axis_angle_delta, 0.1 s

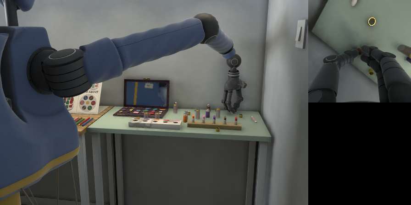R 1006 -498 29, 5 -2 -100, -88 48 -5, 6, tips 0 -15 177, 15 14 178, -15 14 178. Base. Camera -599 -966 459, 83 51 -24, 52 -86 -1

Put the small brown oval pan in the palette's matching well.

position: 0.0 0.0 0.0; gripper: 0.0; thumb: 0.0 0.5 0.0; index: 0.0 -0.5 0.0; middle: 0.0 -0.5 0.0
base: 0.0 0.0 0.0
